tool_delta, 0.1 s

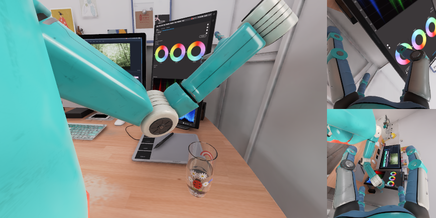R 254 -271 9, -84 34 43, 30 -37 88, 126, tips 0 -73 123, 72 0 123, 0 72 123, -72 0 123. L 205 -30 466, 3 25 97, -100 7 2, 88, tips 0 51 123, 96 0 109, 0 -51 123, -94 0 110. Camera 317, 0 34 94, 100 0 0

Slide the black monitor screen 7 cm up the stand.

R500500500 L496499504499500500498t500498500i500500500m500503500r498500498
